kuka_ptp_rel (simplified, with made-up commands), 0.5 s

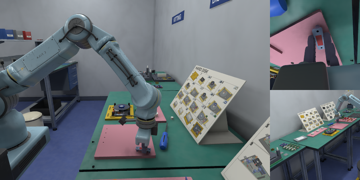R joints 79 49 -28 95 17 52 -30, -4 -549 852, 1 0 -100, -97 25 0, 16. Torso joints 503. Base. Camera -508 -496 1219, 96 -3 -29, -3 -100 0

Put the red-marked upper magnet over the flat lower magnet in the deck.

PTP_REL {A1 -4.85, A2 -5.14, A3 -1.62, A4 2.61, A5 -3.05, A6 2.64, A7 2.19}
GRIP(0.0)
